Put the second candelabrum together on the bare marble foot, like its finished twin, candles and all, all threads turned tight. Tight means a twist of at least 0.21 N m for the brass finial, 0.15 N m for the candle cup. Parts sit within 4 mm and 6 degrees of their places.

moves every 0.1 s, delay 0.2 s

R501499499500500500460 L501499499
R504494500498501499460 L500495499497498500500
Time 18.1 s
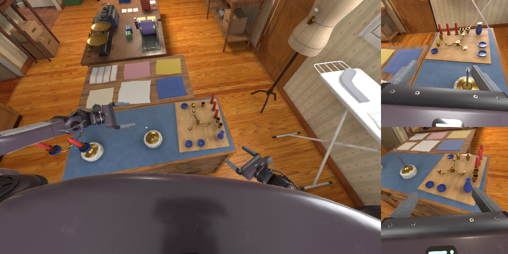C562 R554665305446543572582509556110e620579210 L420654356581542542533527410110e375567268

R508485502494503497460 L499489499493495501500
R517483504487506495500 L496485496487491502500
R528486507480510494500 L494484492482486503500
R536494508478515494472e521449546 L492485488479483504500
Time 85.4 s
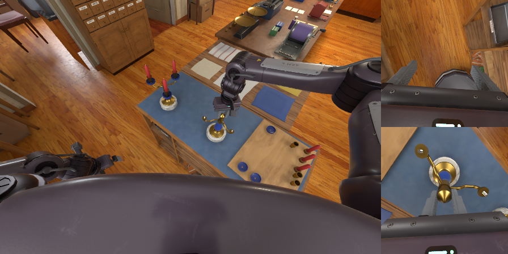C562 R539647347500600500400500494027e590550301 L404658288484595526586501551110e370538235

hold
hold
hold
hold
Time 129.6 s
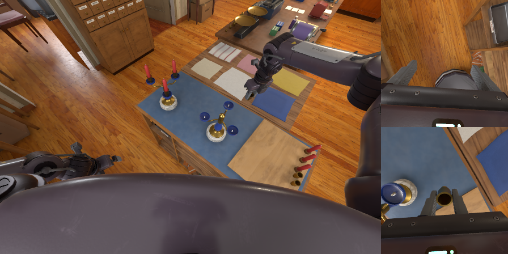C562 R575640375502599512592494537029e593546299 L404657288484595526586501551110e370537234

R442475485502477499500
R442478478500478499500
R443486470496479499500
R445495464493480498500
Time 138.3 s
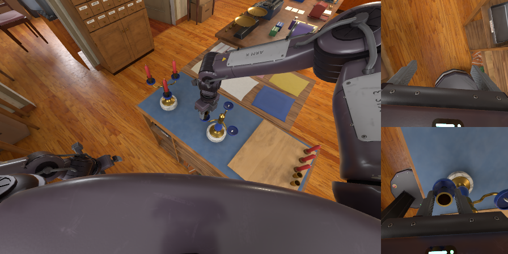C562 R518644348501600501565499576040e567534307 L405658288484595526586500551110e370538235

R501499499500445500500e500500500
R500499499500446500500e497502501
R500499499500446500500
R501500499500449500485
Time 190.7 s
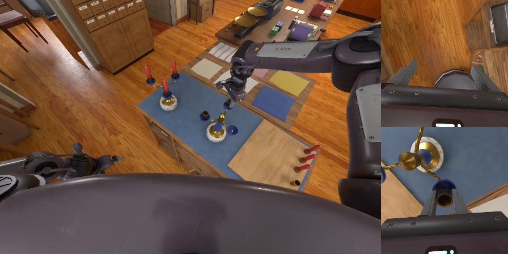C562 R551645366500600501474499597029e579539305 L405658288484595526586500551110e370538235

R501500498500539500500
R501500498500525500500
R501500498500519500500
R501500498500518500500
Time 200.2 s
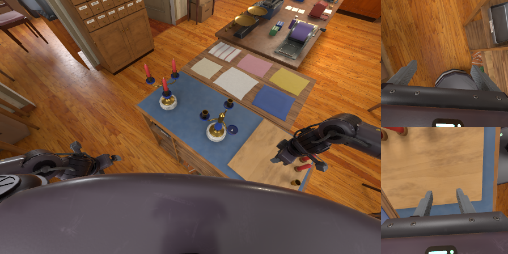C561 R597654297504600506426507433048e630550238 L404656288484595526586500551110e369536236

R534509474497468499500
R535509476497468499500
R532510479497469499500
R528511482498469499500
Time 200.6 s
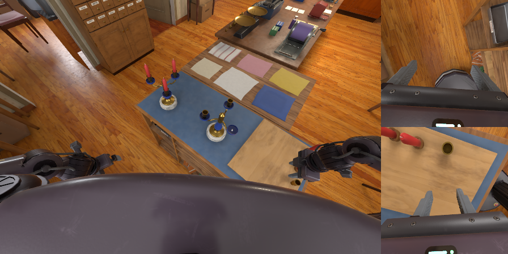C561 R615660282503600503470504405048e629551221 L404656288484595526586500551110e369536236

R523512486498469500500
R519513489498469501500
R515514492499469501500
R511515493499471501500
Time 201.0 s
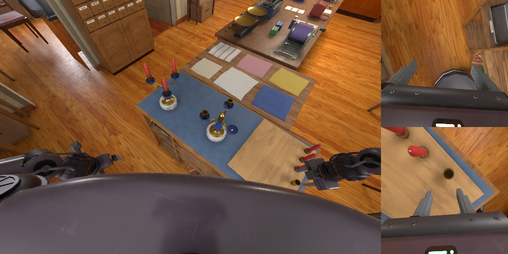C561 R626665276503600501511500401048e628550216 L404656289484595526586501551110e369536236

R508516495499475501500
R505516497499481501500
R502516498500489501500
R500514499
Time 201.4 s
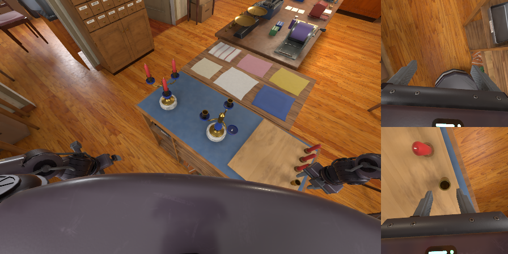C561 R631673273500600499555499416048e629550220 L404656288484595526586501551110e369536236

R499508499
hold
hold
hold
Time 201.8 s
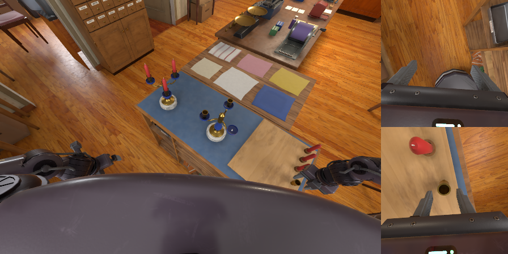C561 R632678272500600499560499420048e630551225 L404656288484595526586501551110e369536236

hold
hold
R499500501
hold
hold
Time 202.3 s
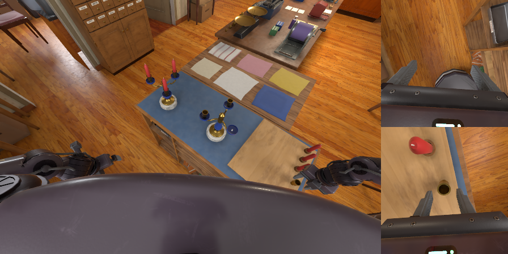C561 R632678273500600499560500420048e630551225 L404656288484595526586501551110e369536236

hold
R500506499
R501513499
R501515499501499500500
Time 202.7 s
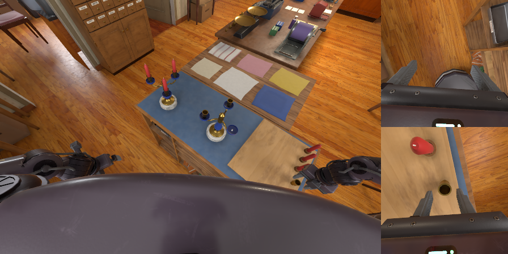C561 R632678273500600499560500420048e630551226 L404656288484595526586501551110e369536236

R500514499
R499512500
R500510499500500499477
R500506499
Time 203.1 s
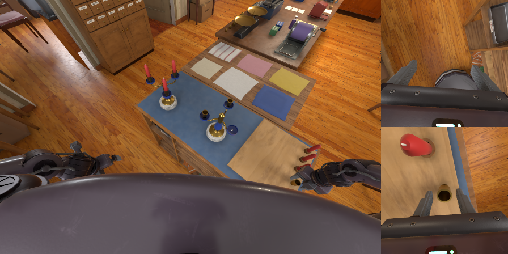C561 R632685273500600500560500420048e630552231 L404656288484595526586501551110e369536236

R500503499
hold
hold
hold
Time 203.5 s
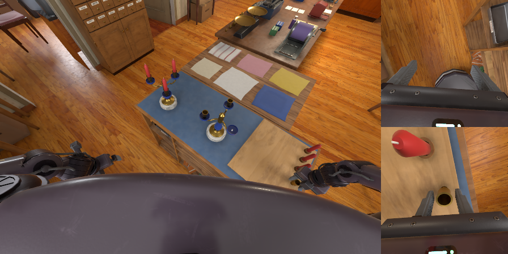C561 R632688273501600500560499420042e630554234 L404656288484595526586501551110e369536236

hold
R499499500500500500493
hold
R499499499500500500504
hold
R500499499
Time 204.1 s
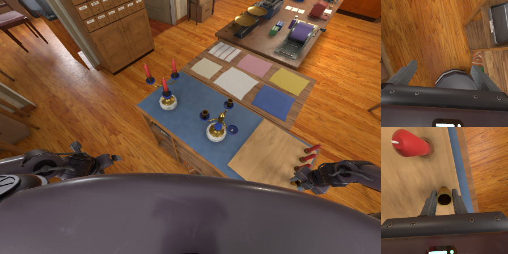C561 R632688273500600500560499420029e630554234 L404656288484595526586501551110e369536236

hold
R499493500
R498482502500499500500
R494476511500495500500
R486476525500490500500
R478481540500484500500
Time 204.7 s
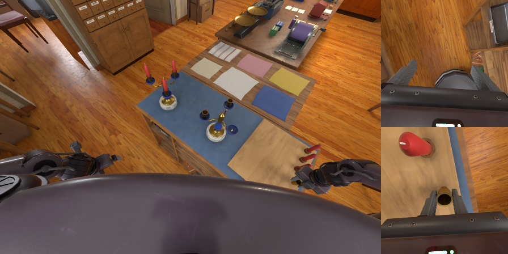C562 R632684273500600500561499421029e630552231 L404656288484595526586501551110e369536236

R472488553500478501500
R468492558499475501500
R466494558500474500500
R464492555501472500500
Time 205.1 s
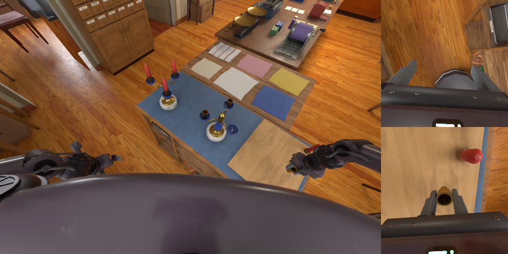C561 R623676290500600500578500437029e630553239 L404656289484595526586501551110e369537237

R462488552501470499500
R461481548502470498500
R460473543503469498500
R461464535504469498500
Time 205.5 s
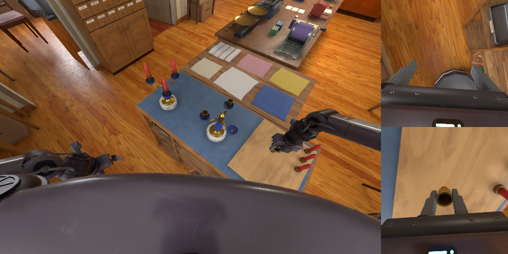C562 R607673315500600500597500476029e626556259 L404656288484595526586501551110e369536235

R461455528505470498500
R461450521506471497500
R460448514505471497500
R456450508503470497500
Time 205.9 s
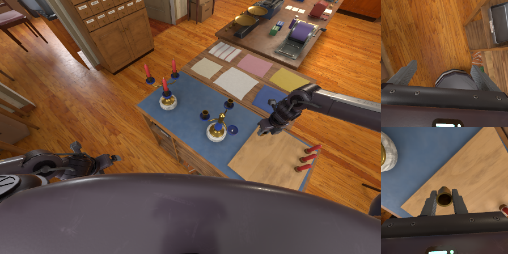C562 R590657331502600506597496522029e621552270 L404656288484595526586501551110e370536235

R452454501501470498500e487480519
R450464493497471499500e482479523
R450478485493473499500e476480528
R456494481492477500500e474484527
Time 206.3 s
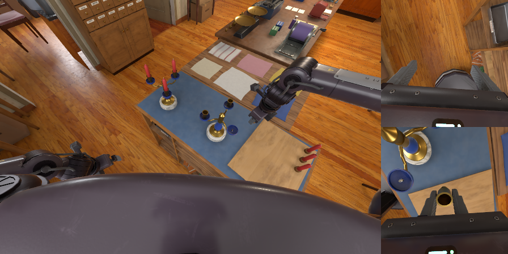C562 R571636336502599513577490563029e618545276 L404657288484595526586501551110e370536236

R467507483492483500500e478495523
R481516487494490500500e484506517
R493518494e492508509
R500513499
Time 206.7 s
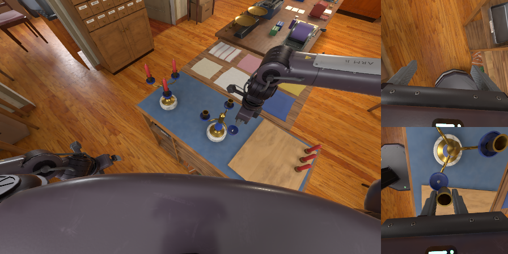C562 R552632329501600502550498586029e608538287 L405656288484595526586500551110e370536235

R501506499
hold
hold
hold
